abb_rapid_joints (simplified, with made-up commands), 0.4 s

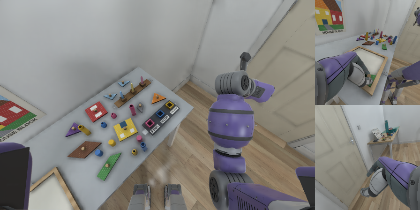R joints 19 0 3 116 -54 -92 117, 432 -381 191, 66 -38 -64, -50 -87 0, 26, tips 15 18 124, 15 75 126, 6 44 75, -10 40 66. L joints -51 18 50 71 119 -85 -78, -91 410 30, 2 -64 -77, -100 -4 1, 2, tips 15 -35 125, 16 -59 125, 7 -44 68, -10 -41 61. Torso joints 511. Base. Head 0 59. Camera 103 0 591, 52 0 -86, 0 -100 0
T_ROB_R: MoveAbsJ [19.5,0.3,3.3,116.4,-54.4,-92.0,116.6], v10, fine, tool0;
T_ROB_R: g_MoveTo 26.3;
T_ROB_R: Set_thumb [15.2,18.3,124.4];
T_ROB_R: Set_index [15.1,75.5,125.5];
T_ROB_R: Set_middle [6.1,43.6,74.8];
T_ROB_R: Set_ring [-9.7,40.4,66.4];
T_ROB_L: MoveAbsJ [-50.9,18.2,50.4,71.3,119.3,-84.9,-77.6], v10, fine, tool0;
T_ROB_L: g_MoveTo 1.9;
T_ROB_L: Set_thumb [14.9,-34.5,124.6];
T_ROB_L: Set_index [15.9,-59.0,125.4];
T_ROB_L: Set_middle [6.5,-43.9,68.4];
T_ROB_L: Set_ring [-10.0,-41.3,60.9];
Set_torso [511.2];
Set_base [0.0,0.0,0.0];
Set_head [0.0,58.9];

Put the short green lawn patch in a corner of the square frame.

T_ROB_R: g_MoveTo 26.2;
T_ROB_R: Set_thumb [15.1,18.5,124.4];
T_ROB_R: Set_index [15.0,75.5,125.6];
T_ROB_R: Set_middle [5.3,43.7,74.5];
T_ROB_R: Set_ring [-9.7,40.4,66.5];
T_ROB_L: MoveAbsJ [-51.6,17.3,50.9,73.1,118.9,-83.7,-77.7], v20, fine, tool0;
T_ROB_L: g_MoveTo 6.0;
T_ROB_L: Set_thumb [14.8,-31.6,124.8];
T_ROB_L: Set_index [14.7,-62.3,125.6];
T_ROB_L: Set_middle [6.5,-43.7,68.5];
T_ROB_L: Set_ring [-10.0,-40.8,61.4];
Set_base [-0.1,0.0,0.0];
